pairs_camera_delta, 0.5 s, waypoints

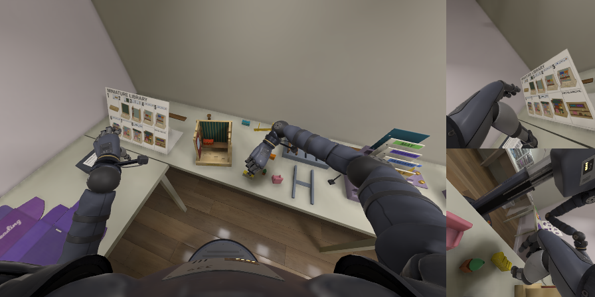R 126 97 688, -46 55 70, -38 59 -72, 20, tips 15 22 124, 15 71 125, 6 44 74, -10 40 66, -22 39 59. L -397 -16 589, -27 1 96, 32 94 8, 96, tips 15 12 123, 21 -106 124, 4 -106 125, -13 -107 122, -28 -104 102. Base. Head 0 52. Camera 670, 0 -62 -79

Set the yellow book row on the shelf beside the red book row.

R: position x=+0 y=+28 z=+37 rotation rx=-0.6 ry=+0.1 rz=-0.7 grip=-1 thumb thumb_x=+0 thumb_y=+0 thumb_z=+0 index index_x=+0 index_y=+0 index_z=+0 middle middle_x=+0 middle_y=+0 middle_z=+0 ring ring_x=+0 ring_y=+0 ring_z=+0 little little_x=+0 little_y=+0 little_z=+0 | L: position x=+0 y=+0 z=+0 | base forward=+0 left=+0 turn_left=+0.0
